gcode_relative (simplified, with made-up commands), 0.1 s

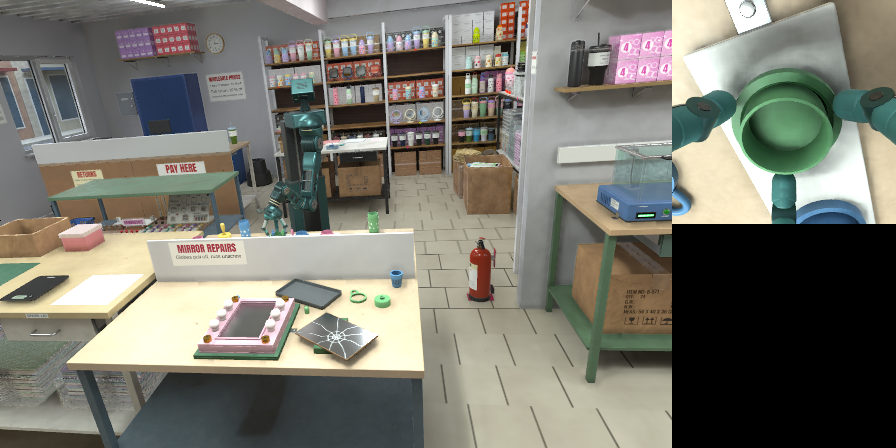R 286 -336 37, -1 1 -100, -15 99 1, 71, tips 0 -43 152, 38 22 152, -37 22 152. Base. Camera 2325 -854 827, -86 37 -35, 42 90 -9

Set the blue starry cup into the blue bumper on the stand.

G91 G1 X0.0 Y0.1 Z5.9 A0.0 B0.0 C0.0 S71.5
